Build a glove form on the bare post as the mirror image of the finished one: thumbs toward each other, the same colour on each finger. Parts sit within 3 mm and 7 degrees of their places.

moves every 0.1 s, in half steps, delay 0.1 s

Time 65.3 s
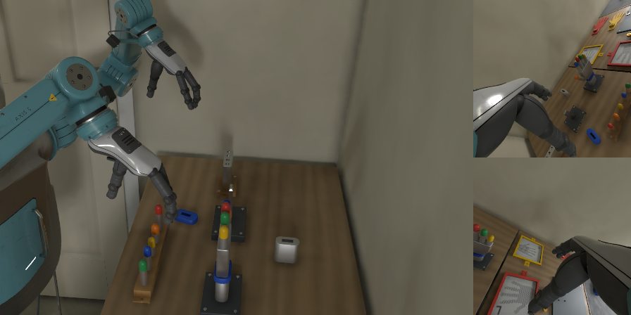C532 R468630423500600500591500458096t515488623i521606624m504606625e405602375 L466636536500600500409500542096t515512623i521394624m504394625e423645585

hold
B500500505
B499501517
B498502533
B497503547
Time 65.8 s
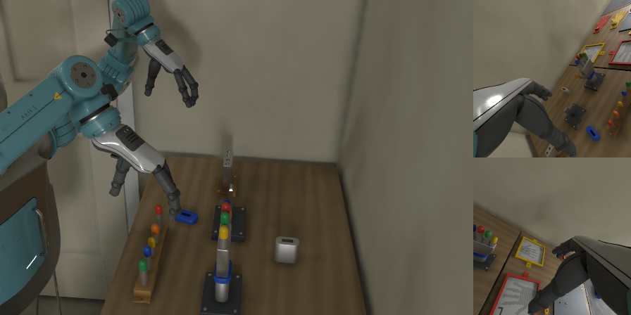C532 R469630427500600500592500461096t515488623i521606624m504606625e407602376 L464636540500600500408500539096t515512623i521394624m504394625e421645587

B497504558
B496504565
B496503566
B496503563
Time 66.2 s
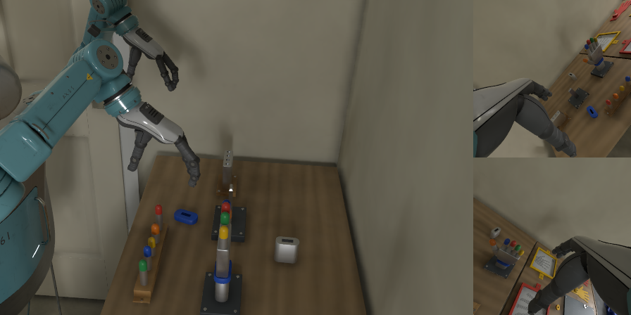C532 R474630451500600500598500479096t515488623i521606624m504606625e421602388 L448637561500600500402500521096t515512623i521394624m504394625e398645598

B497503556
B498503545
B498502531
B499501515
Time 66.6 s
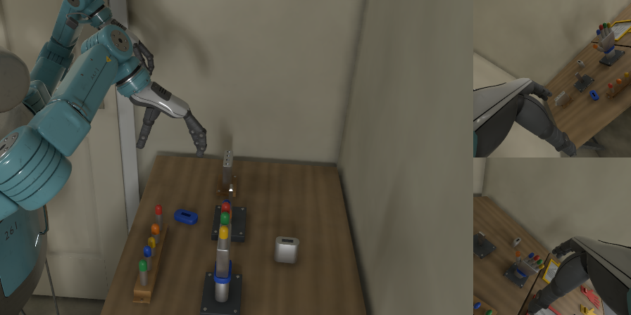C532 R474630472500600500600500495096t515488623i521606624m504606625e433602403 L431637576500600500400500505096t515512623i521394624m504394625e374645605

hold
hold
hold
hold
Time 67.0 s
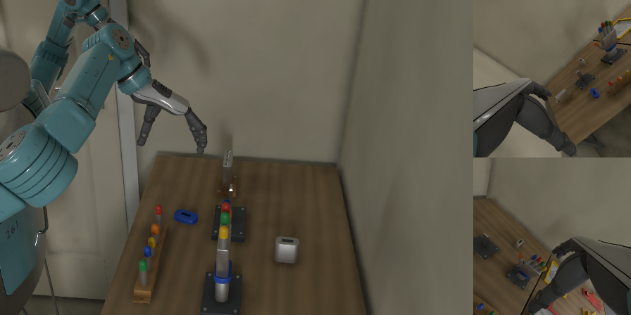C532 R474630473500600500600500496096t515488623i521606624m504606625e434602405 L429636577500600500400500504096t515512623i521394624m504394625e370645606

hold
hold
Li501500500
Li502500500m501500500
Li502500500m502500500
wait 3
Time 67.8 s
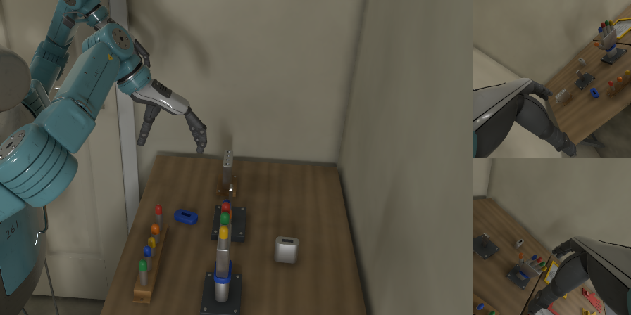C532 R474630473500600500600500496096t515488623i521606624m504606625e434602405 L429636577500600500400500504096t515512623i523394624m506394625e370645606

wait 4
L502502502498500500500
L504504502498498500500
L504506504498498500500e502504500
L504506504496496500500e504512502
L506506504494496500500e502508500
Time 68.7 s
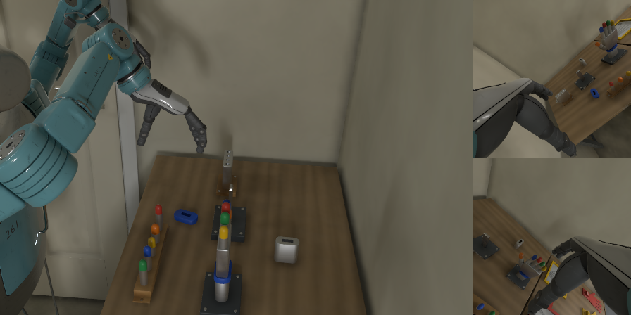C532 R474630473500600500600500496096t515488623i521606624m504606625e434602405 L430637577500600499400500503096t515512623i523394624m506394625e370645606

L508508504494496500500e502510502
L510512506494496500500e502510500
L510512506494496500500e500514502
L512514506492496500500e502514502
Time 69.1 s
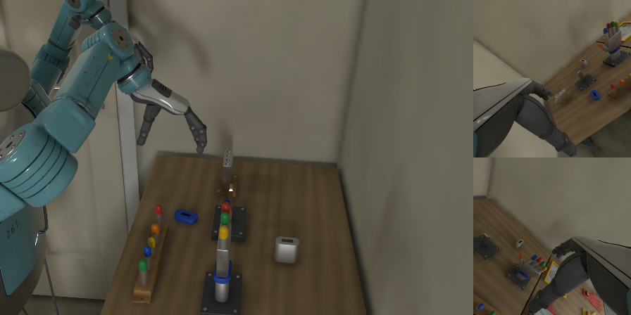C532 R474630473500600500600500496096t515488623i521606624m504606625e434602405 L431639578500600494400500500096t515512623i523394624m506394625e371648606

Re500500500 L514514506490496500500e504518500
L516516506490496500500e506518498
L516516504490496500500e506520498
Re502502500 L518520502490496500500e510522500
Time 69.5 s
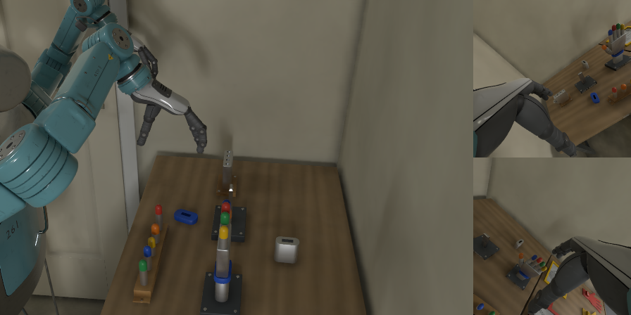C532 R474630473500600500600500496096t515488623i521606624m504606625e434602405 L434642579500599488400500497096t515512623i523394624m506394625e371651606

L522520500490496500500e514522498
L524520498490496500500e516520498
L526522496488498500500e514524498
L530524494488498500500e516526498
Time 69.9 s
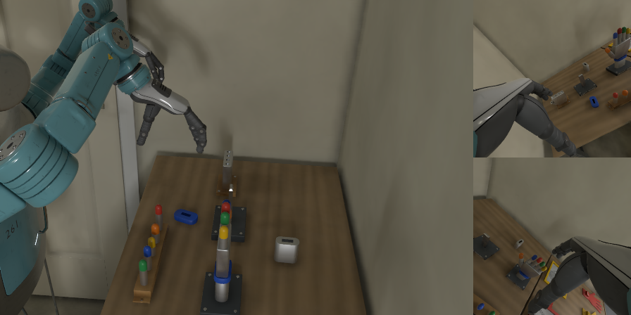C532 R474630473500600500600500497096t515488623i521606624m504606625e435602405 L439646579500598480400499494096t515512623i523394624m506394625e374656606

L532524490490498500500e524522496
L532522488490500502500e528520496
L534520482490502502500e530520496
L538522480490502500500e528520496
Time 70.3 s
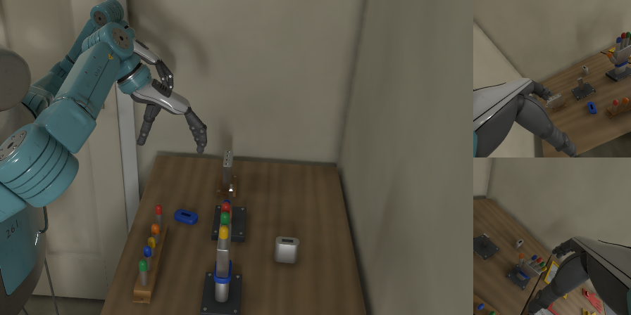C532 R474630473500600500600500496096t515488623i521606624m504606625e435602405 L445651576500596472400498493096t515512623i523394624m506394625e379660605

L540520476492502500500e534518494
L538518472492504502500e536516494
L538514468494506500500e536508494
L540514464496506500500e540510492
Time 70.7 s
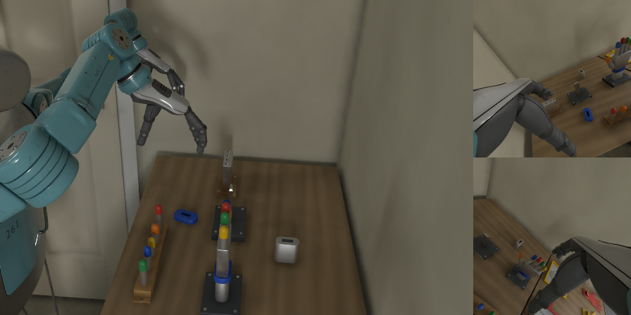C532 R474630473500600500600500496096t515488623i521606624m504606625e435602405 L453655571498594466400496496096t515512623i523394624m506394625e386664604

L542512462496506500500e544508490
L540510460498506500500e544502490
L538508458500506500500e544496490
L538506456502506500500e542494490
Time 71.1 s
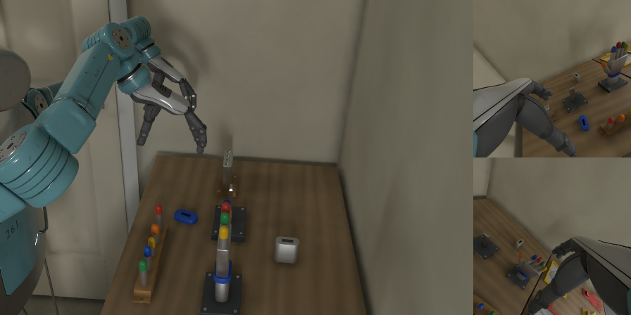C532 R474630473500600500600500496096t515488623i521606624m504606625e435602405 L462658563496593464400495500096t515512623i523394624m506394625e395664602

L536504456502506500500e542490490
L534502458504506500500e540486490
L532502460506506500500e538482490
L530500460508506498500e534478490
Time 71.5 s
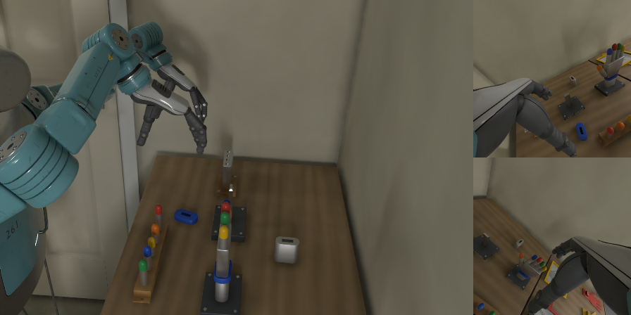C532 R474630473500600500600500496096t515488623i521606624m504606625e435602405 L470659554493594466400495505096t515512623i523394624m506394625e404662600

L526500462510504498500e530476492
L524498466510504498500e528474492
L524498472510504498500e526472492
L522498474512502496500e520470494
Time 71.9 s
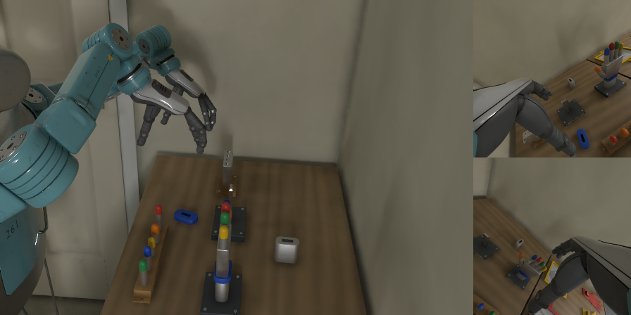C532 R474630473500600500600500496096t515488623i521606624m504606625e435602405 L476659546493596473400495508096t515512623i523394624m506394625e411657598

L520498478512502496500e520470492
L516496480512502496500e518470492
L516498486512500498500e514470494
L514498488510498498500e512472494
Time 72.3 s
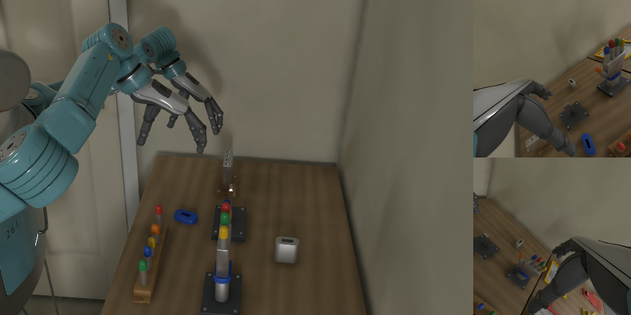C532 R474630473500600500600500496096t515488623i521606624m504606625e435602405 L480658541495598483401497510096t515512623i523394624m506394625e417649595

L514496490510498496500e508474496
L512496494510498496500e506474496
L510496498510498496500e504474496
L510496498510500498500e504476496
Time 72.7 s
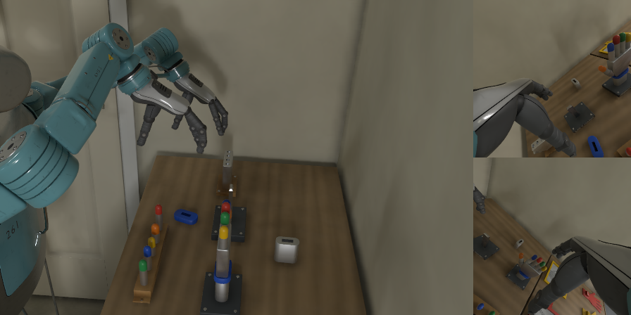C532 R474630473500600500600500496096t515488623i521606624m504606625e435602405 L483658540497599490400498508096t515512623i523394624m506394625e418645595

L508498500508500498500e502476496
L508498500508498498500e502484498
L506498502506498498500e502488498
L506498502506498498500e502490498
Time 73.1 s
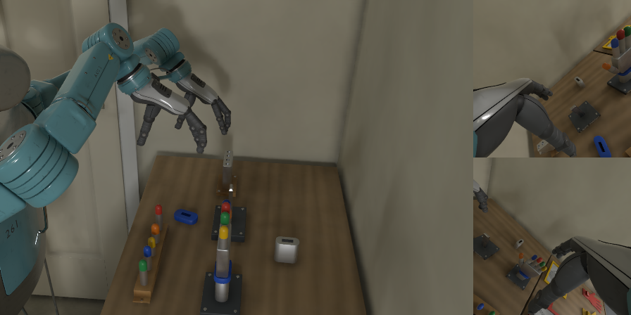C532 R474630473500600500600500496096t515488623i521606624m504606625e435602405 L485657540499600497400499507096t515512623i523394624m506394625e419640594

Le496490502
L500498500
L500498502
L502500502502500500500
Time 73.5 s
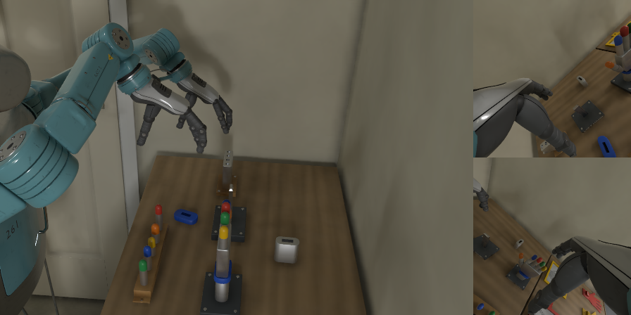C532 R474630473500600500600500496096t515488623i521606624m504606625e435602405 L486657540500600499400500506096t515512623i523394624m506394625e419638594

hold
hold
R500500498 L502500498i501502501
R498500494 L516506488t500495501i501508501m500506500
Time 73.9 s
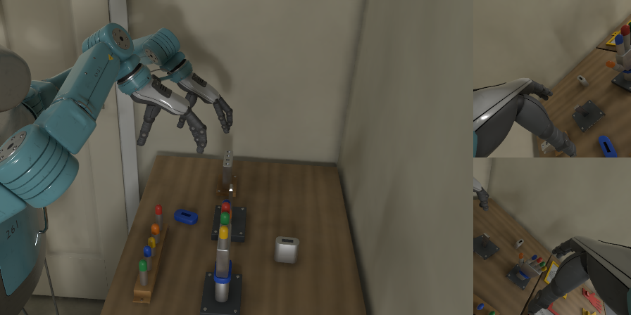C532 R474630473500600500600500496096t515488623i521606624m504606625e435602405 L486657540500600500400500506096t515512623i523394624m506394625e419638593

R496500486 L534514478t500489501i500507501m500511500
R494500472 L554528466t500492501i500505500
R492500460 L568540456t500494500i500504500
R490500450 L576548449t500497500i500502500m500501500
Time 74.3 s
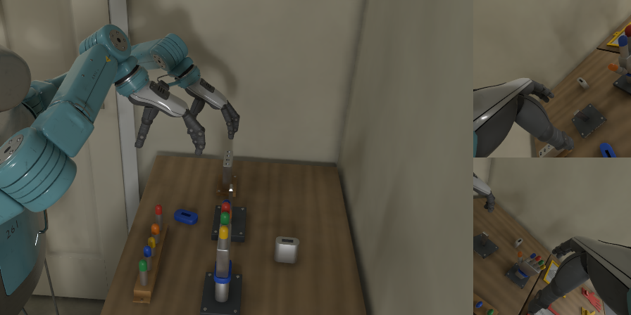C532 R473630470500600500600500496096t515488623i521606624m504606625e434602402 L493660536500600500400500506086t515503624i524402625m506403625e424638589

R488500442e488502444 L580554447t500491501i500505501m500504500
R484500434e484502436 L580556447t499500500i500501500m500501500e550514446
R482500428e482506434 L578560449500502498500t500502500
R482500426e480512432 L576562451
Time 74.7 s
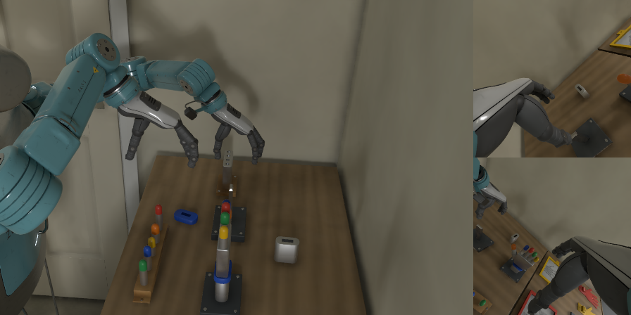C532 R470630458500600500600500496096t515488623i521606624m504606625e432603390 L509671525499600500400499506076t515497625i524406626m506406625e437642578

R483500424e476514434 L574566454
R484500426 L574568454
R484498428 L572570454
R484500432 L568574456
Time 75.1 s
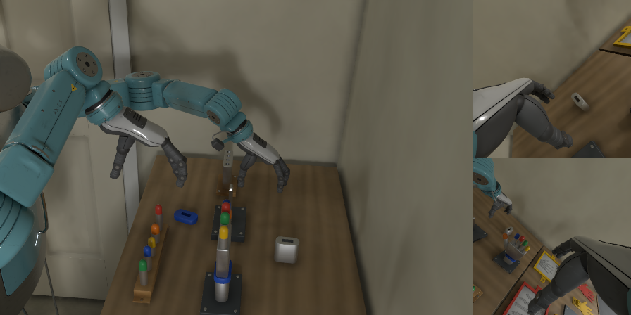C532 R467630442500600500600500496096t515488623i521606624m504606625e427606375 L525685515499600500400499507081t515501625i524405626m506406625e446647563

R486500438 L564578460500502498500
R488500448 L558580466
R490500456 L546580472
R492500468 L528566482
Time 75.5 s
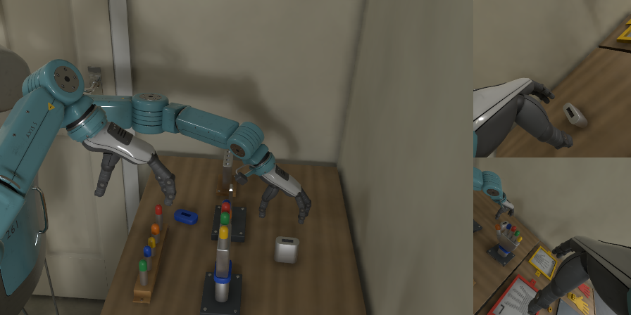C532 R463630429500600500600500497096t515488623i521606624m504606625e421611364 L539701506499600500400499508081t515501625i524405626m506406625e452654545

R494500480 L512548494
L504526500
L502510502
R500500500
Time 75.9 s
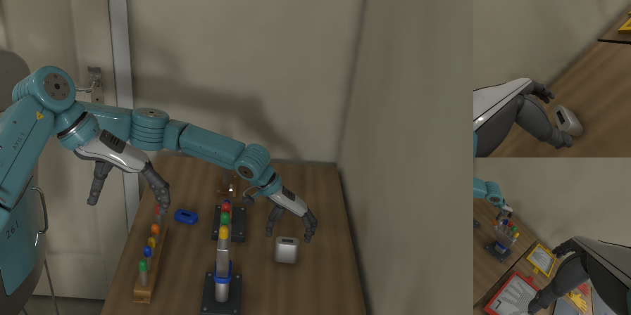C532 R462630424500600500600500497096t515488623i521606624m504606625e419612360 L542712504500600500400500508081t515501625i524405626m506406625e452658536

hold
hold
hold
L498514500t500496500i500504500m500505500
L498530500498500500500
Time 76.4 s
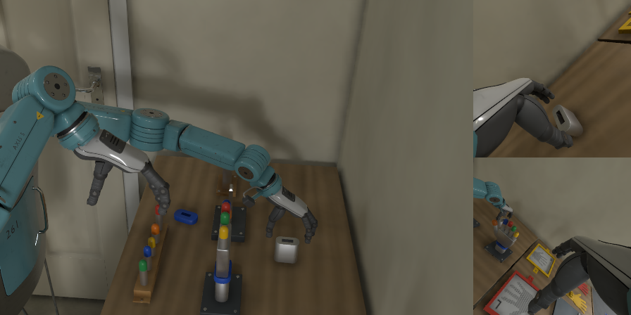C532 R462630424500600500600500496096t515488623i521606624m504606625e419612360 L543712504500600500400500508081t515501625i524405626m506406625e452659536

L498538500t500496500i500504500m500505500
L498534500t500496500i500504500m501505500
L500520500t500496500i500504500m501505500
Lt500496500i500504500m500505500
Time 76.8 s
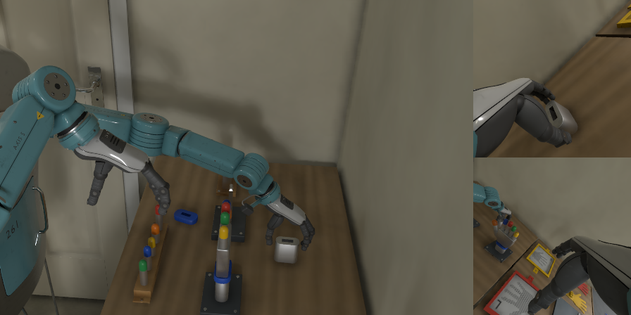C532 R462630424500600500600500496096t515488623i521606624m504606625e419612360 L542719504500600499400500508071t515496625i524410626m506412625e452662535

Lt500496500i500504500m500505500
Lt500496500i500505500m500505500
Lt500496500i500504500m500505500
Lt500496500i500505500m500499500
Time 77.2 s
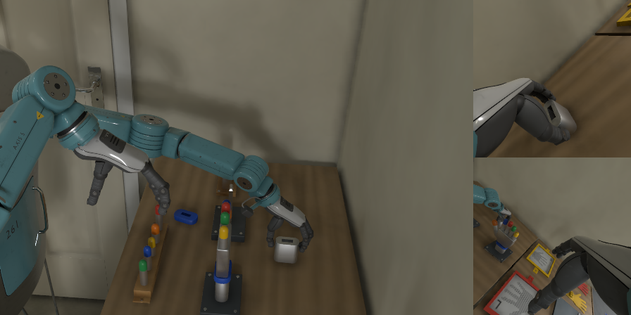C532 R462630424500600500600500496096t515488623i521606624m504606625e419612360 L542720504500600499400500508060t515492625i524416626m507418625e452662535

Lt500501500i500505500
Li500505500
Lt500496500i500502500m500503500
Lt501483498i499505499m500509498
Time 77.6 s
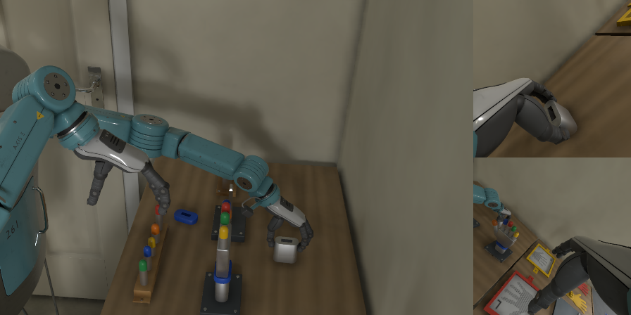C532 R462630424500600500600500496096t515488623i521606624m504606625e419612360 L542720504500600499400500508058t515492625i524420626m507417625e452662535

Lt502473496i499509498m499513497
Lt502473495i499512498m499512497
L500496500t501473495i499515498m500514497
L500484500500498498500
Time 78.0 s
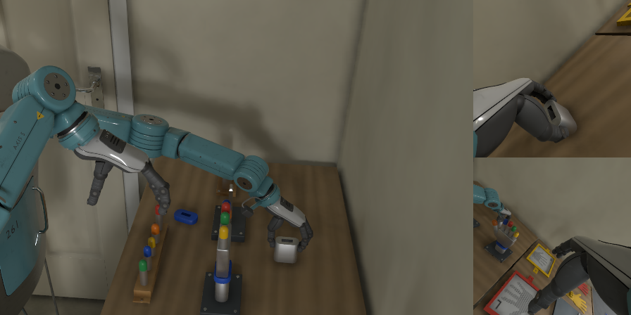C532 R462630424500600500600500496096t515488623i521606624m504606625e419612360 L542720504500600500400500508053t516488624i524420625m506420625e452662535

L498466502500494498500e502480520
L486446510500480500500e502466536
L476430520500464502500
R500500500 L466422528500452500500
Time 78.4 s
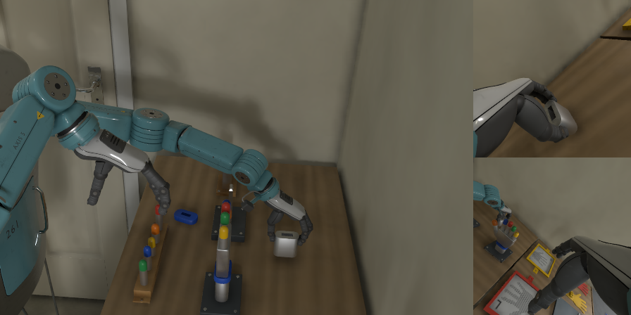C532 R462630424500600500600500496096t515488623i521606624m504606625e419612360 L541713505501600500400501501052t515488624i525422625m506420625e452659539

L460422532500446500500t502473495i498510498m500516496
L454424538500442502500
L450426540500440502500i499502500m500519496
L448428542500442502500
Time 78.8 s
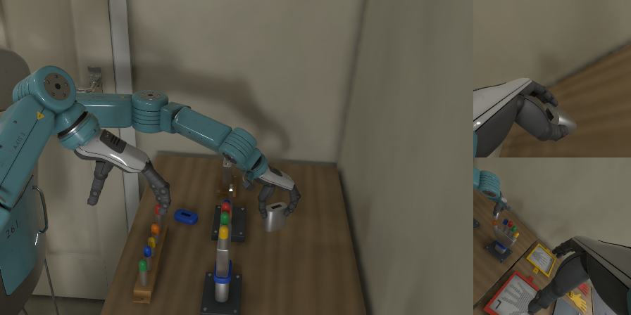C532 R462630424500600500600500496096t515488623i521606624m504606625e419612360 L533697512501600500407501463047t516485624i524430624m506418626e451651548

L446430544500442502500e496462518
L444436546500442502500e496464516
L444442546502442502500t499476495m500520494e496468510
L446454544502440502500e492464510
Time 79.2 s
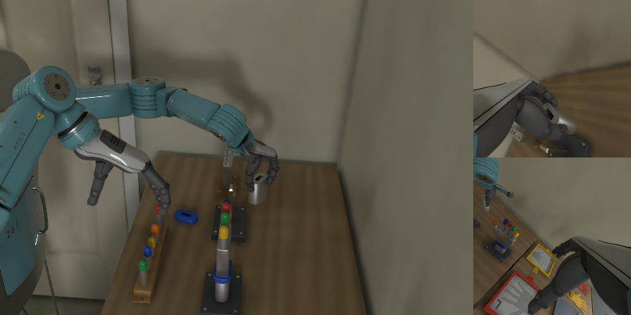C532 R462630424500600500600500496096t515488623i521606624m504606625e419612360 L522682521501600499431500428047t517485624i524429625m506417626e450644553

L446466542500440502500e492450508
L450484540500442502500e490454510
L456498536500444502500e492466506
L468518526500452502500e498482498
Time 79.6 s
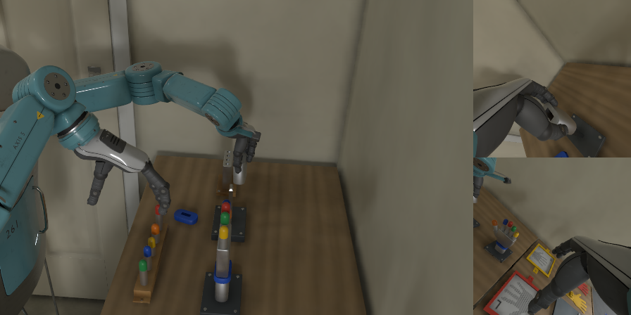C532 R462630424500600500600500496096t515488623i521606624m504606625e419612360 L510675530501600500468501405047t517485624i524429625m506417626e448635555

L480530516500462502500e500492494
L490534508500478502500e502496492
L496528504t498476495e500498498
L498518500e500496498
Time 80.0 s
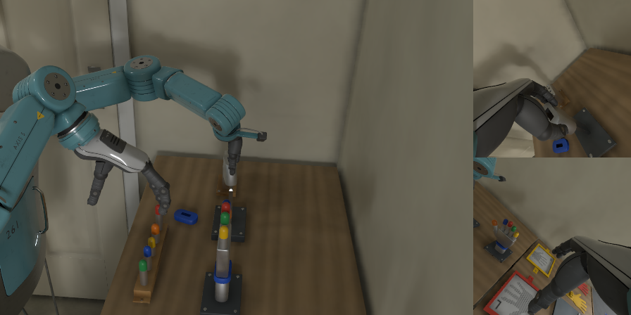C532 R462630424500600500600500496096t515488623i521606624m504606625e419612360 L505681534500600500495500400047t516485624i524429625m506417626e448632555

L500510500e498488498
Le498488498
hold
L500500498
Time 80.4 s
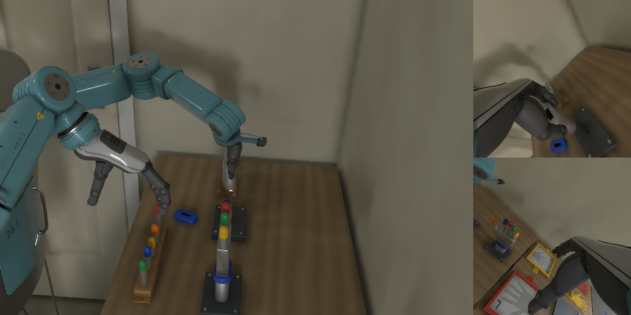C532 R462630424500600500600500496096t515488623i521606624m504606625e419612360 L505683535500600500495500400047t515485624i523429625m506417626e448631555

hold
L500500500
hold
L500498500500502500500e500494498
L504498498502516502500e492478502
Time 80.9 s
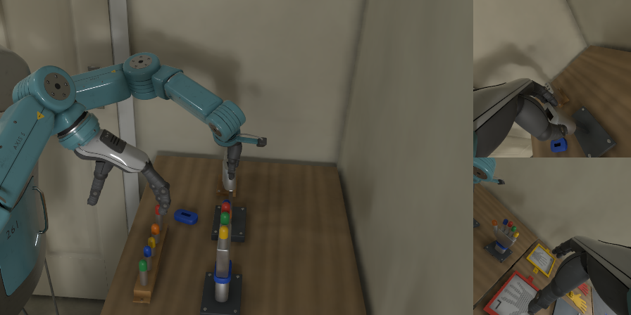C532 R462630424500600500600500496096t515488623i521606624m504606625e419612360 L505683535500600500495500400047t515485624i523429625m506417626e448631555

L510498496504534502500
L510500496504536502500
L506504498e494494508
L500508500500506500500e500496500
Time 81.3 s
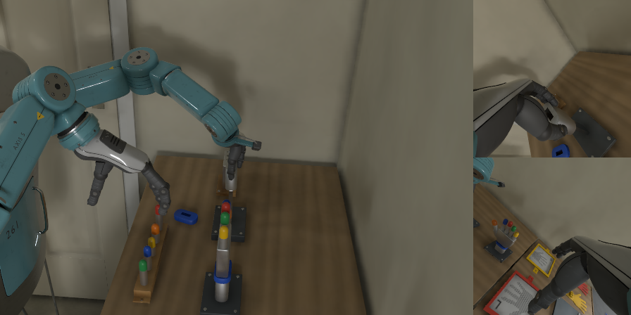C532 R462630424500600500600500496096t515488623i521606624m504606625e419612360 L507683534499600503477502403047t515485624i523429625m506417626e447628556

L500510500
L500512500
L500510500
L500510500
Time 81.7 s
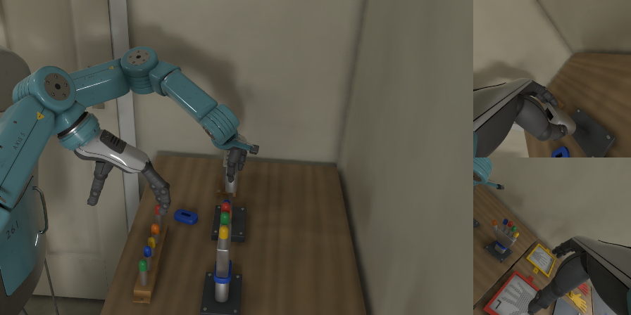C532 R462630424500600500600500496096t515488623i521606624m504606625e419612360 L507686534499600503474502403047t515485624i523429625m506417626e447628556

L500510500
L500508500
hold
hold
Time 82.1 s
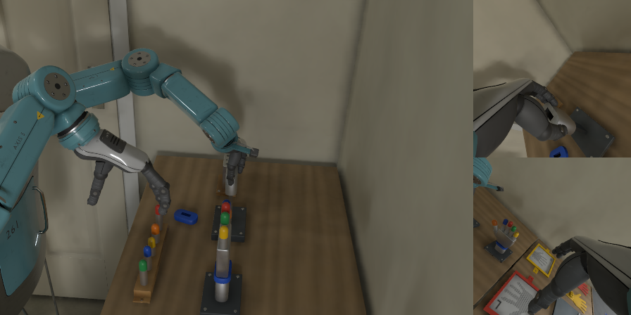C532 R462630424500600500600500496096t515488623i521606624m504606625e419612360 L507688534499600503474502403047t515485624i523429625m506417626e447629556

hold
L500522500502500500500
L500546500
L500564498
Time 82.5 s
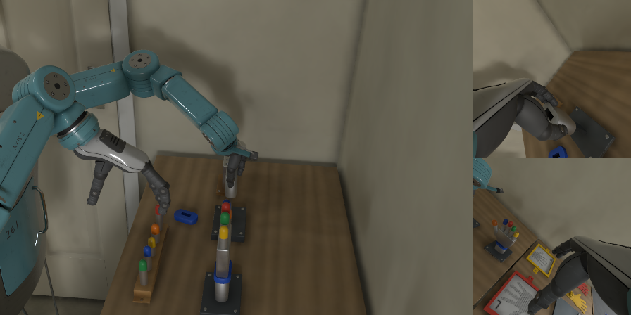C532 R462630424500600500600500496096t515488623i521606624m504606625e419612360 L507691534499600503474503403047t515485624i523429625m506417626e447630556

L500570498
L500574500e510534490
L500572500500500502500
L500560500
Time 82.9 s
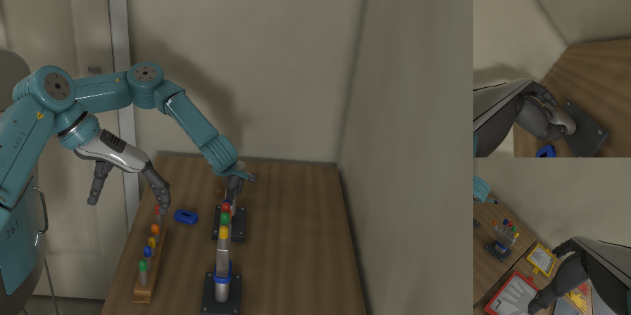C532 R462630424500600500600500496096t515488623i521606624m504606625e419612360 L507706534499600504474503403047t515485624i523429625m506417626e449637555

L500544500
L500524500
hold
hold
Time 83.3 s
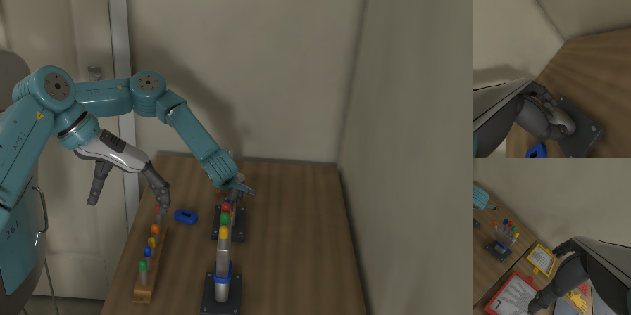C532 R462630424500600500600500496096t515488623i521606624m504606625e419612360 L507714534498600504474503403046t515485624i523430625m506417625e450643553

hold
L500500500t499482497i500501500m501516497
L500498500t500494499m500506499
L500496500t500501500i500499500m500499500
L500496500t500501500i500498500
L500492500t500502500i500497500m500499500
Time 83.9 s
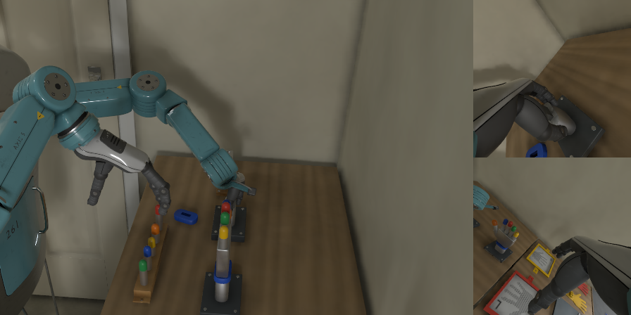C532 R462630424500600500600500496096t515488623i521606624m504606625e419612360 L507714534498600504474503403049t515486624i524429625m506415625e450642553

L500486500t500502500i500497500m500498500
L500466500t500506500i500493500m500495500
L500448500t500510500i500484501m500489500
L500438500i500485501m500492500e494462504
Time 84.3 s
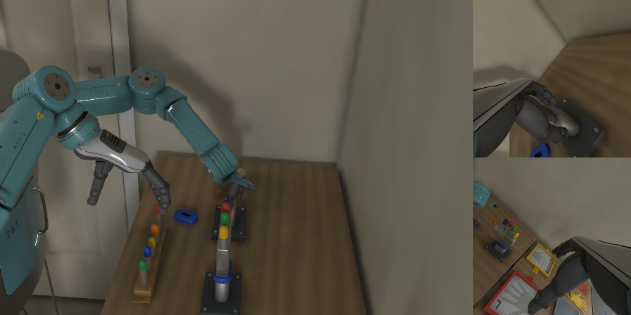C532 R462630424500600500600500496096t515488623i521606624m504606625e419612360 L507708534498600504474503403058t515490624i524423625m506411626e450641554

L496438500m501497500
L484446504i500496500m501502500
L464458508500502500500m500504500
L438474514500506498500m500503500
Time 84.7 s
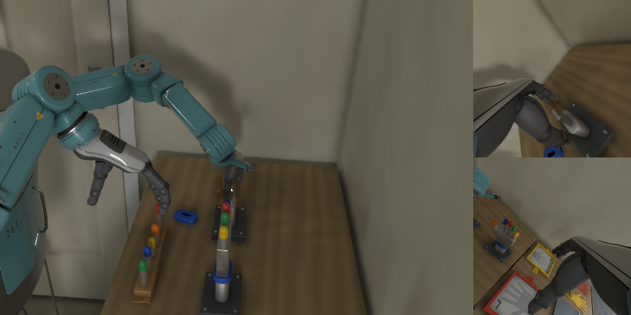C532 R462630423500600500600500496096t515488623i521606624m504606625e419612360 L505696534498600503474503404074t515497624i524410626m507407626e448633556

L418494517498508500500
L412524519498508500500e466500562
L418552517498508500500e470512554
L428572514496508500500e478526542
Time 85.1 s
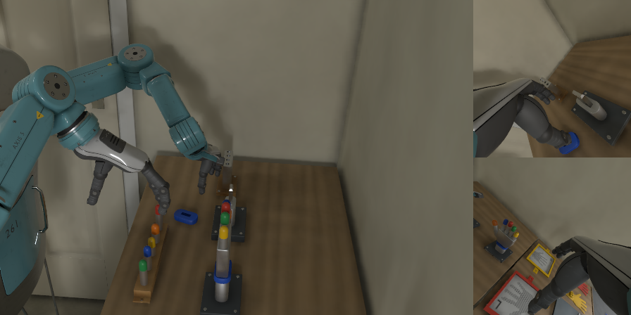C532 R462630424500600500600500497096t515488623i521606624m504606625e419612360 L488697538500600503468503405074t515498624i524410626m506409626e441631569

L440582512496506502500e486534530
L454586510498506500500
L466584506498504500500
L480568502
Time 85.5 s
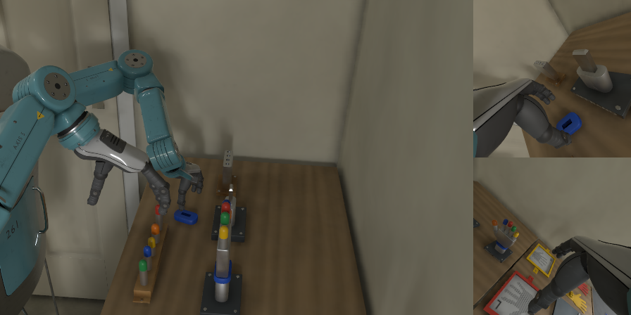C532 R462630424500600500600500496096t515488623i521606624m504606625e419612360 L476715540500600501463501407074t515498624i524410626m506409626e438637576

L494546502
L500524500
hold
L500500500
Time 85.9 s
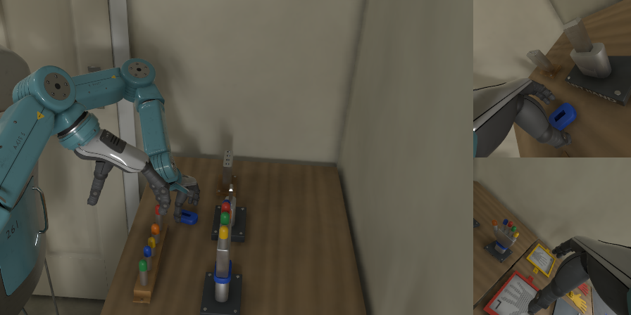C532 R462630424500600500600500496096t515488623i521606624m504606625e419612360 L474723540500600500463500407074t515498624i524410626m506409626e438643576

hold
L500502500t500496500i500501499m500503499
L500512500500502500500t500494500i500503499m500505499
L500522498t500494500i500504500m500505500
L500524498t500495500i500506500m500505500
L500522500t500495500i500506500m500505500
